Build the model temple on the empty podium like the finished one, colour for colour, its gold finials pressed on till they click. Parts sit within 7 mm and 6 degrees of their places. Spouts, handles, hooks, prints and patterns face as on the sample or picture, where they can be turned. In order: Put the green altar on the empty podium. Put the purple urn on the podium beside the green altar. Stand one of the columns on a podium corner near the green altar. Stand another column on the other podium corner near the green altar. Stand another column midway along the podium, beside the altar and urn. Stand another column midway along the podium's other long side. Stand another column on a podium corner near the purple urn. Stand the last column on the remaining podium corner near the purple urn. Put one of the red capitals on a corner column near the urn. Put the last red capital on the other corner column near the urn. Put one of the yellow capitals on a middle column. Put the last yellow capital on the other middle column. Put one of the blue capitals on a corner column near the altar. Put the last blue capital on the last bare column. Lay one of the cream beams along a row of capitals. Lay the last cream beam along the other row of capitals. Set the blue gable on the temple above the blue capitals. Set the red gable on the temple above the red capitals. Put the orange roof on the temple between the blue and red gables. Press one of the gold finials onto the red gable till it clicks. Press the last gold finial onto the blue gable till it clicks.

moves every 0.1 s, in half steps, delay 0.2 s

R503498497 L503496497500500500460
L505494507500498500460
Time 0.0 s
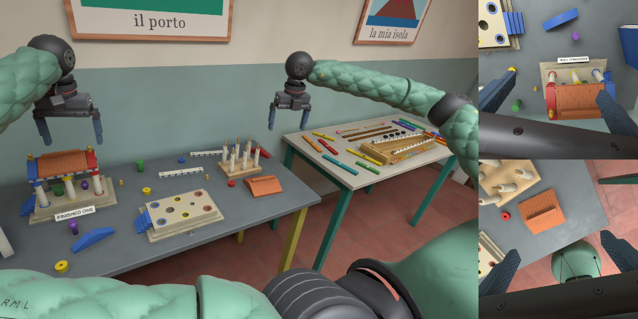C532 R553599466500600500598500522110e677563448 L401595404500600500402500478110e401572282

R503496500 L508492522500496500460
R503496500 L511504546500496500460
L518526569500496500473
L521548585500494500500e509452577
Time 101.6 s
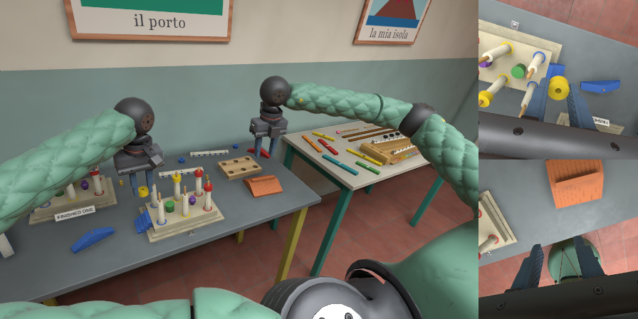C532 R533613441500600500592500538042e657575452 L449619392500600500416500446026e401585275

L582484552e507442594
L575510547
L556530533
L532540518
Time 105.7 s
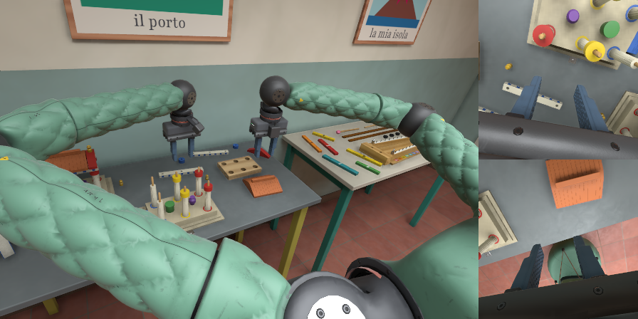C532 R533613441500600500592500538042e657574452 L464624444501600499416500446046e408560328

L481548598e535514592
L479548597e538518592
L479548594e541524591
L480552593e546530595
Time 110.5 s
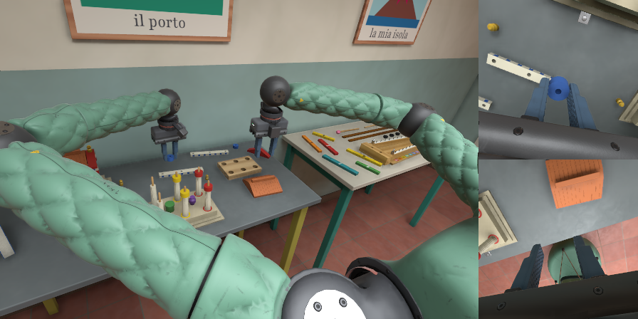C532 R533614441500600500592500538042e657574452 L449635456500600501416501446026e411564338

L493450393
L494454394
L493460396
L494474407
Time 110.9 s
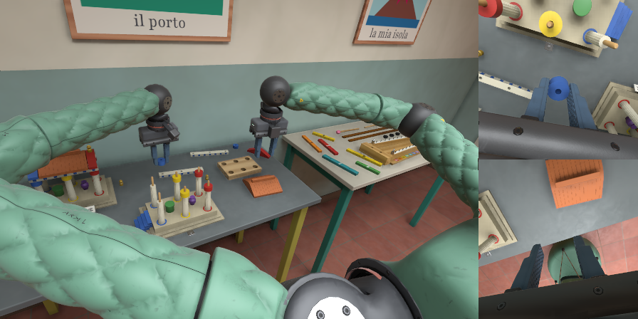C532 R533613441500600500592500538042e657575452 L447625434500600501416501446026e405565317

L496492429
L499504457
hold
L501498496499500502500
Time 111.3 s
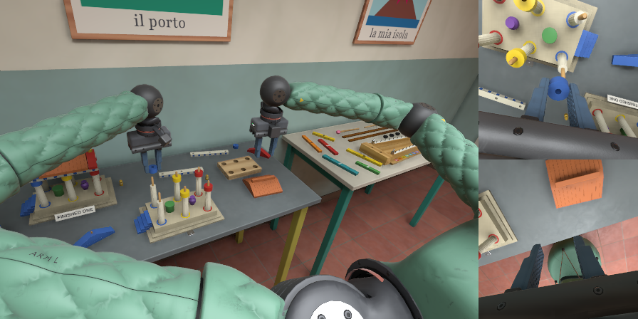C532 R533613441500600500592500538042e658575452 L446622417500600501416501446026e401572299

hold
R503496497 L503496497
hold
hold
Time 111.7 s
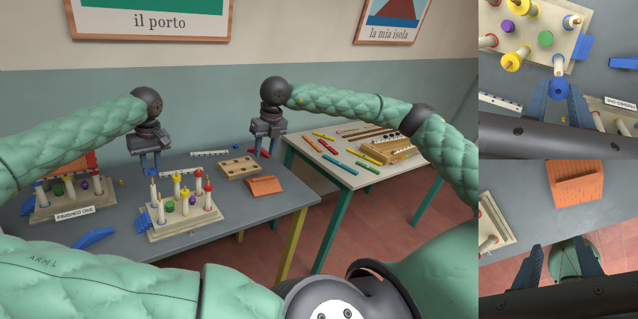C532 R533614441500600500592500538042e657575452 L446622416500600500416500446026e401573298

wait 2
L504504498
L503512497
L501514498e501496508
L501512498
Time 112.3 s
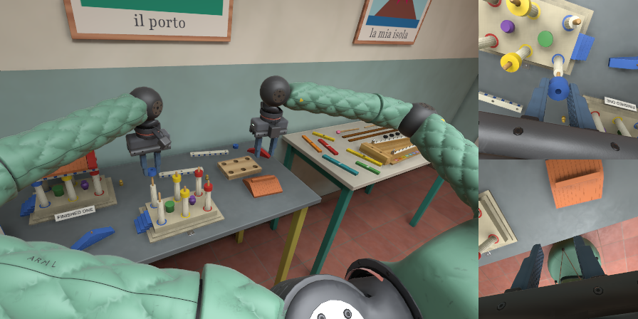C532 R533613441500600500592500538042e657575452 L446623416500600500416500446026e401573298

L503512500
L504520498
L504526498
L501530498
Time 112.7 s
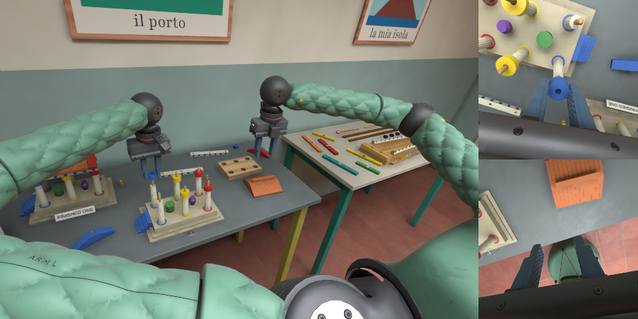C532 R533613441500600500592500538042e657575452 L446626416500600500416500446026e401573297

L501522498
L503512497
L504504498
hold
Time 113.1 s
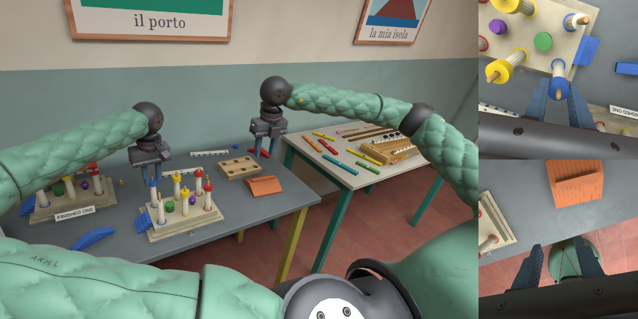C532 R533613441500600500592500538042e657575452 L446633416500600500416500446026e401575298

hold
L501496498
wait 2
R501496498500500500503 L503496500500500500516
hold
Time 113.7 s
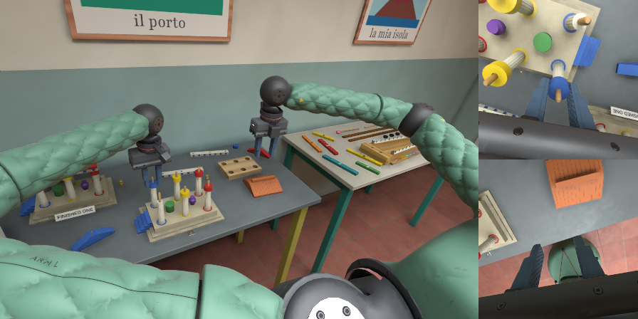C532 R533613441500600500592500538042e657575452 L446634415500600500416500446026e401575297

hold
R504498498
hold
L503496497
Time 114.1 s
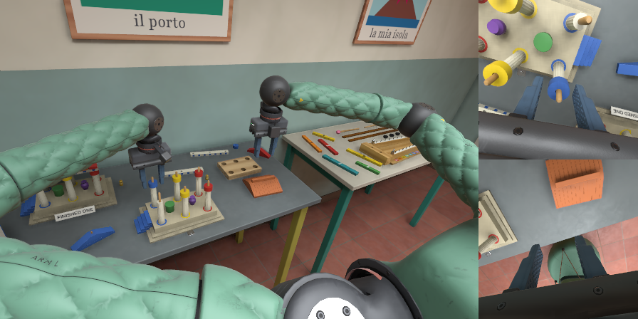C532 R533613441500600500592500538045e657575452 L446634416500600500416500446042e401575298

R501494506502500501500 L501488498
R497486519505498504500 L501472498
R491490542507496504500 L495450506
R485504571507496504500 L482430519e505474525
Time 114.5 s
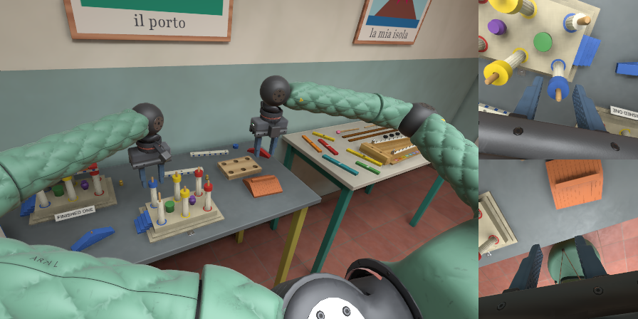C532 R532613442499600501592500539045e658575452 L446632416500600500416500446042e401575298

R483520590507496504500 L467428537e506468534
R482530600509496505500 L451436556e509468549
R482536600509496505500 L439456567e510472557
R481540601509496505500 L432468573e511474561
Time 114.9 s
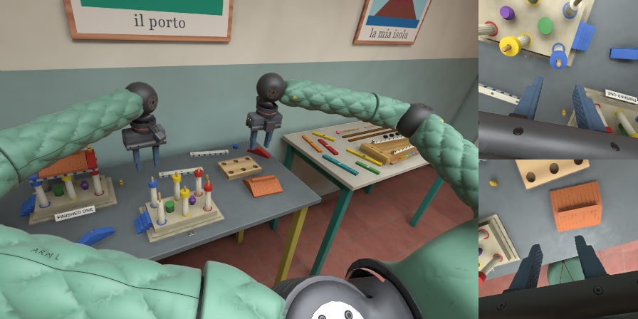C532 R529615457497600506591500541045e657575452 L441619421500600500416500446042e402570300

R480538596509496505500 L433480572e513476563
R482540597509496505500 L434486570
R482540597509496505500 L442490561
R482542597509496505500 L457496545
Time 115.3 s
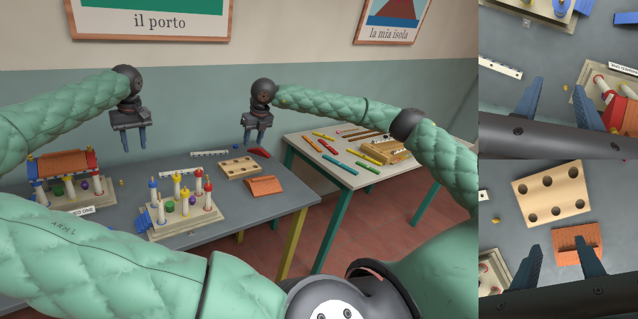C532 R524624478494599511590501544045e653580452 L426614437501600499416500446042e404565311

R482540597509496505500 L475496526
R480538596511496506500 L491496511
R480540596511496506500
R482542597510496503500
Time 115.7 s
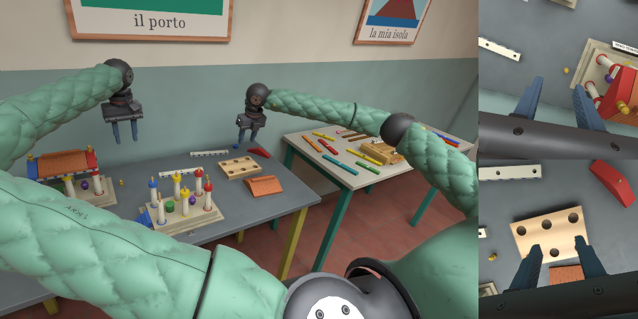C532 R520633499490598516588501547045e648585452 L418614446500600499416500446042e405563319

R482544597510496503500
R482546597509496505500
R483550592511496506500
R482552587511496506500 L503496497
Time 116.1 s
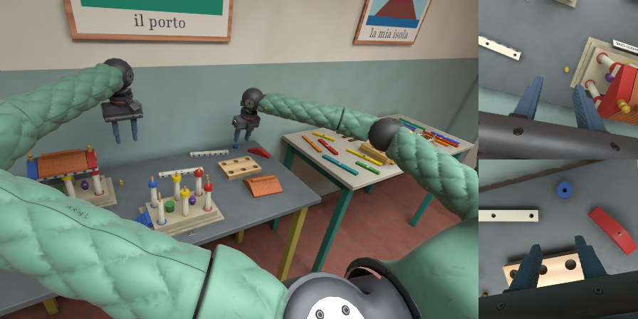C532 R516643520487597522587500550045e638589452 L418613446500600500416500446042e405563319

R487548569509496505500
R490542546509496505500
R496526523507496504500
R502510507506498502500
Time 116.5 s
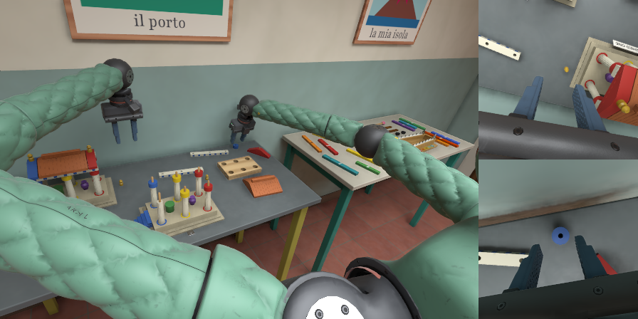C532 R512654537483595526585500552045e627596450 L418614446500600500416500446042e405563319

hold
hold
hold
R501510498
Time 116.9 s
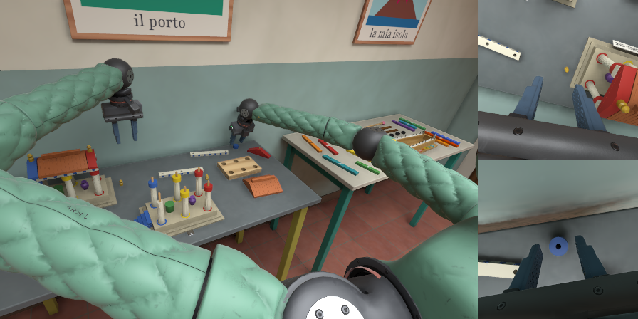C532 R512657539482594529584500554045e626598450 L418613446500600500416500446042e405563319

R501520498
R503522497
R503514497
R503506500
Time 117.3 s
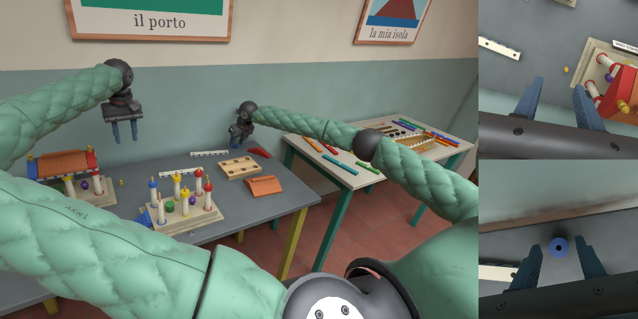C532 R511660539482594529584500554045e626599449 L418614446500600500416500446042e405563319

R501500498
hold
hold
R504496498500500500460
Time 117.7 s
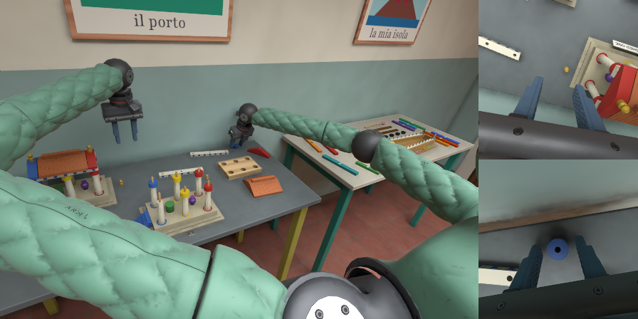C532 R512662539482594529584500554045e626601449 L418614446500600500416500446042e405563319

R504496498500500500460
R501496498500500500460
R501496498500500500461
hold
hold
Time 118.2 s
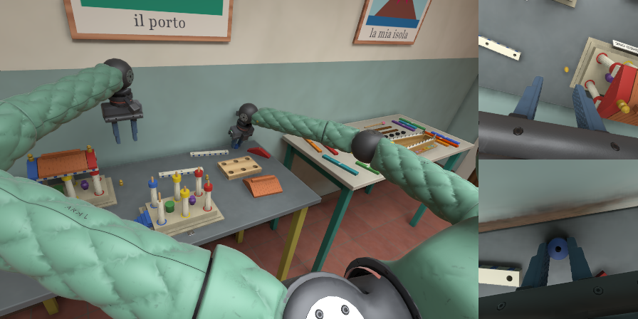C532 R512662539482594529584500554025e626601449 L418614446500600500416500446042e405563319

R503492497
R501478493500498500500
R496462483500496500500
R485446456500492500500
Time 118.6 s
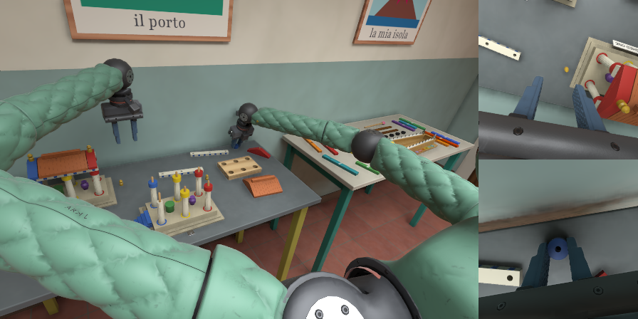C532 R512661539482594529584500554024e626600449 L418614446500600500416500446042e405563319

R473440426500488500500
R466444409499486502500
R462450401499486502500
R462454398500486500500
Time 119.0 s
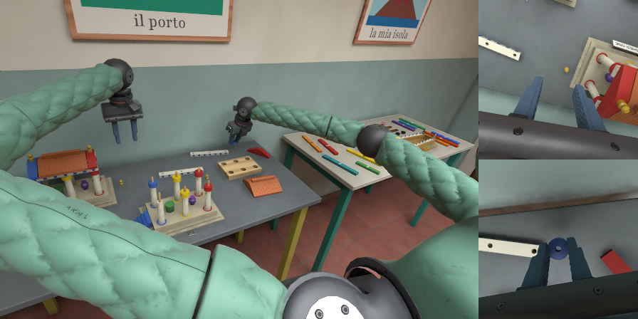C532 R507651528480594528581499559024e629596450 L418613445500600500416500446042e405563319

R459460396500486500500
R459462396497488500500
R461460397497488500500
R460458394500486500500
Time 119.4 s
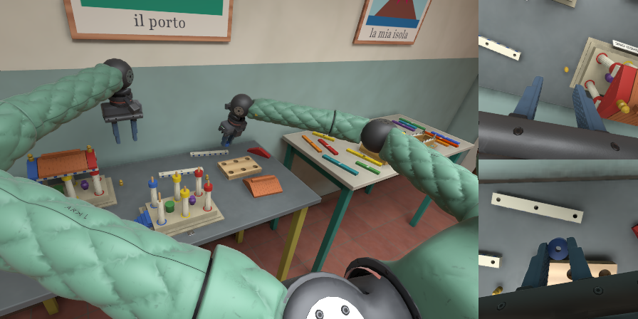C532 R499642507477594526574500567024e632591451 L418614446500600500416500446042e405563319

R460460394500486500500
R462462396498486499500
R460460394498486499500
R461460397500486500500
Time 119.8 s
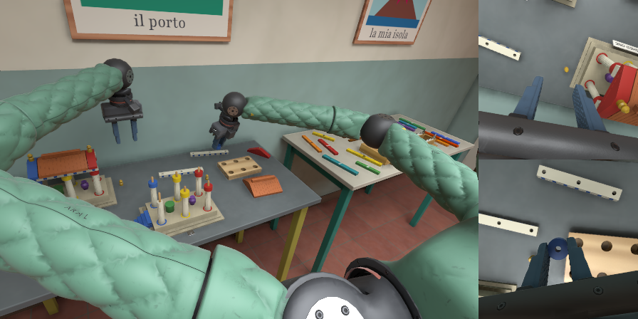C532 R490634485475594524568500574024e630586450 L418614446500600500416500446042e405563319

R460460394499486502500
R461460397499488502500e452498489
R459460396500488500500
R460460394500486500500
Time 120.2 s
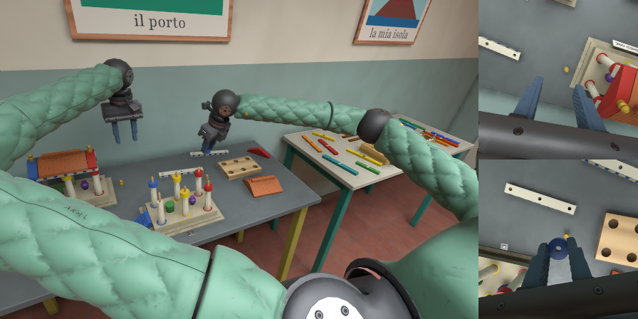C532 R481627463473594521560500580024e624582449 L418614446500600500416500446042e405563319

R462460398500486500500
R462460396499486502500
R461462397500488500500
R462462393500488500500
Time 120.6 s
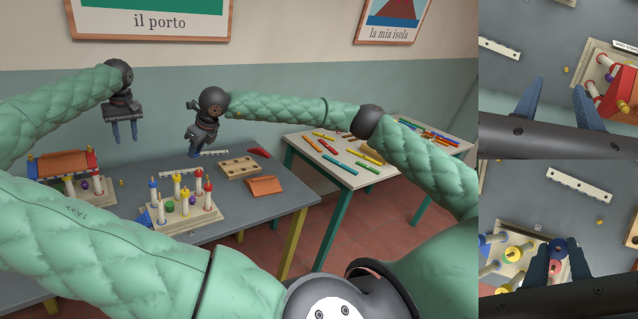C532 R472619441471594518552500585024e615578446 L418614446500600500416500446042e405563319

R462466396500486500500
R462474396499486502500
R462486396499486502500
R464510402500488500500
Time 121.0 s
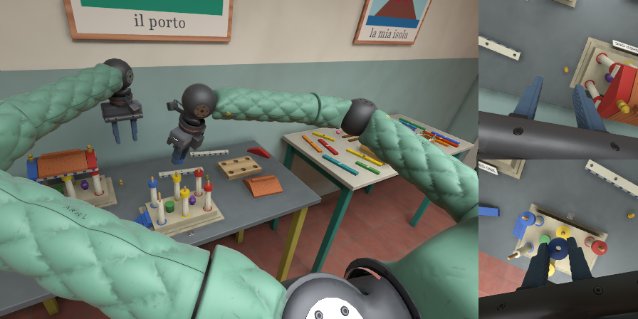C532 R463612419469594515543500590024e604573442 L418614445500600500416500446042e406563319

R468532414500488500500
R479546444500486500500
R493544474500486500500e483548496
R502524491e488538498
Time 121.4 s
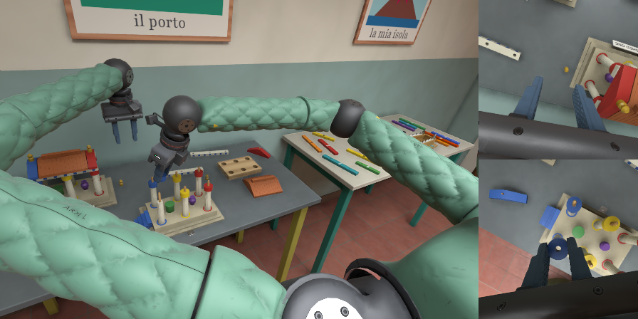C532 R456616400468594512535500594024e593572437 L418614445500600500416500446042e406563319

Re490520497
hold
hold
R500506497
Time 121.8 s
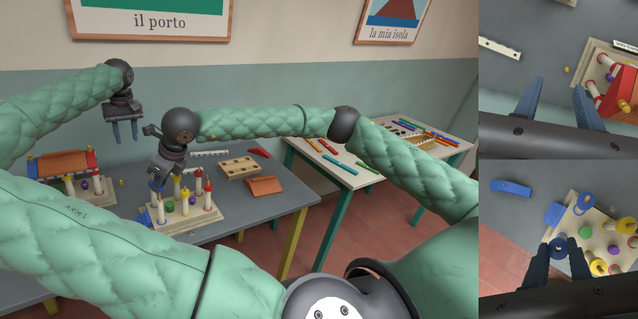C532 R455621398468594510530500595024e591578437 L418614446500600500416500446042e406563320

R501514498
R504514498
R504512498
R503514497
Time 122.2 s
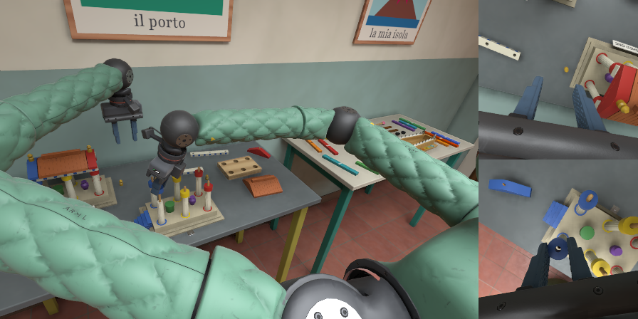C532 R455623398468594511530500595024e591578437 L418614446500600500416500446042e406563319

R501520498
R501526498
R501530498
R504524498
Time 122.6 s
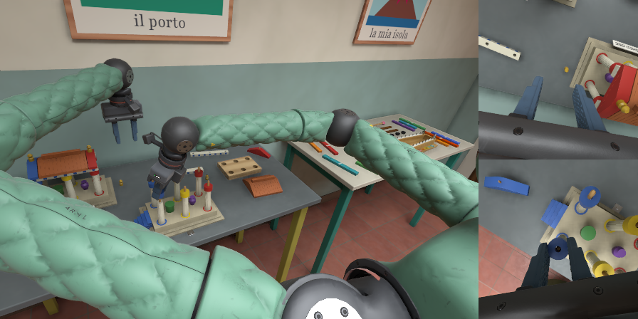C532 R455628398468594511530500595024e591580437 L418613446500600500416500446042e406563319

R504514498
hold
R501498498
hold
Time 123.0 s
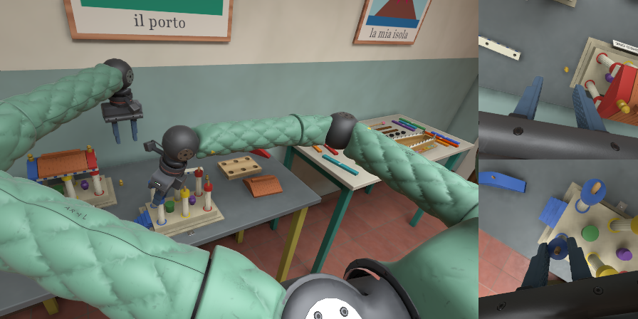C532 R455633398468594511530500595024e591583437 L418614446500600500416500446042e406563319

hold
R501496498500500500517 L503496500500500500497
L503496500500500500497
hold
L503496497
